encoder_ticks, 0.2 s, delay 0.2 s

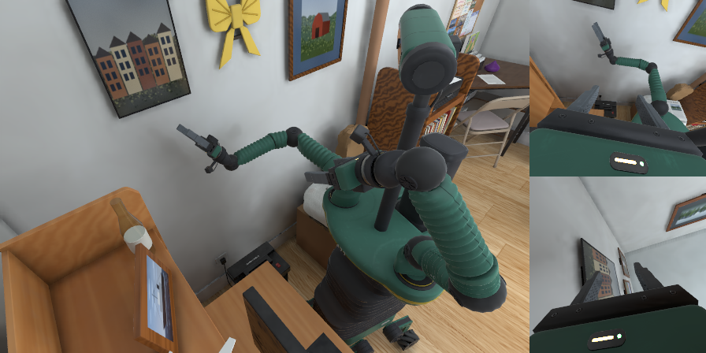R joints 80 78 83 89 -75 -62 10, 609 -481 638, 58 3 81, -26 95 15, 70. L joints 57 52 144 72 153 -90 -17, 347 34 722, 10 -82 -56, -99 -12 -1, 80. Torso joints 615. Base. Camera 671 471 1169, -27 -71 -65, -91 40 -6
2963,2930,2989,3062,1200,1348,2167,70,2696,2635,3687,2866,3785,1023,1858,80,615,0,0,2048

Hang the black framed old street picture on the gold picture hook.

done
